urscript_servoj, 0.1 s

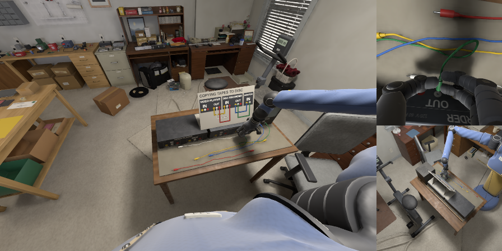R joints 95 77 -122 110 -56 -13 26, 610 -569 45, 15 1 -99, -6 100 0, 3, tips 0 -12 159, 15 12 159, -15 13 162. Torso joints 777. Base. Camera 132 -27 810, 65 -15 -75, -23 -97 -1
servoj([1.6553, 1.3379, -2.1346, 1.9264, -0.9694, -0.2232, 0.4595])
rq_move(250)
set_thumb([0.000, -0.012, 0.159])
set_index([0.015, 0.012, 0.159])
set_middle([-0.015, 0.013, 0.162])
set_torso([0.777])
set_base([0.000, 0.000, 0.0000])

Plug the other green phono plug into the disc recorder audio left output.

servoj([1.6521, 1.3269, -2.1375, 1.9138, -0.9601, -0.2201, 0.4585])
rq_move(255)
set_thumb([0.000, 0.003, 0.149])
set_index([0.015, 0.003, 0.154])
set_middle([-0.015, -0.004, 0.152])
set_torso([0.780])
set_base([0.000, 0.000, 0.0002])
